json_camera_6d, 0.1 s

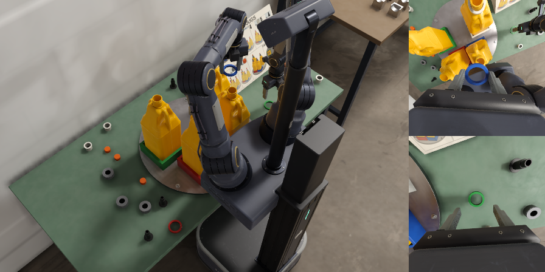R 322 -208 2039, 0 58 81, 83 -46 33, 76. L 94 -249 1578, -1 59 81, 97 -21 16, 54. Base. Camera 1620, 0 -58 -81
{"right": {"position": [0.322, -0.208, 2.039], "rotation": [-0.565, -0.670, 0.481, 0.825, -0.459, 0.329], "gripper": 0.076}, "left": {"position": [0.094, -0.249, 1.578], "rotation": [-0.259, -0.784, 0.564, 0.966, -0.207, 0.156], "gripper": 0.054}, "base": [0.000, 0.000, 0.000]}

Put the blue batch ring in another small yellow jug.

{"right": {"position": [0.321, -0.208, 2.039], "rotation": [-0.565, -0.670, 0.481, 0.825, -0.459, 0.329], "gripper": 0.076}, "left": {"position": [0.108, -0.247, 1.581], "rotation": [-0.258, -0.785, 0.564, 0.966, -0.209, 0.151], "gripper": 0.045}, "base": [0.000, 0.000, 0.000]}
